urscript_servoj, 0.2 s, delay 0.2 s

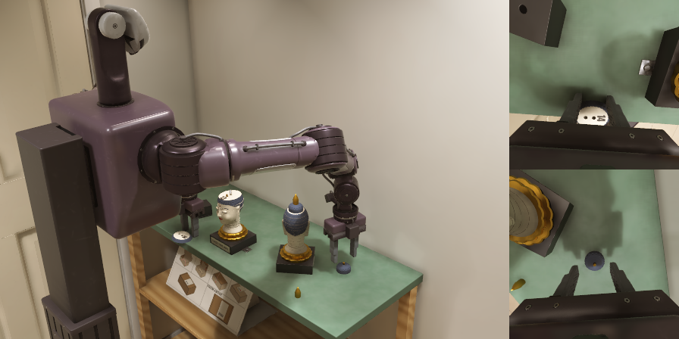R joints 90 28 -123 67 -59 12 -123, 573 -232 52, 0 0 -100, 97 -25 0, 54. L joints 81 55 -117 108 -58 -16 -39, 381 246 13, 0 0 -100, 1 -100 0, 42. Torso joints 785. Base. Camera -513 -1117 948, 60 69 -41, 75 -66 -3
servoj([1.5732, 0.4833, -2.1486, 1.1710, -1.0299, 0.2135, -2.1403]) # right
rq_move(130) # right
servoj([1.4088, 0.9516, -2.0410, 1.8911, -1.0168, -0.2725, -0.6753]) # left
rq_move(157) # left
set_torso([0.785])
set_base([0.000, 0.000, 0.0000])

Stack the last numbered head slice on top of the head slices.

servoj([1.4052, 0.9597, -2.0430, 1.9047, -1.0160, -0.2819, -0.6729]) # left
set_base([0.000, 0.000, -0.0004])
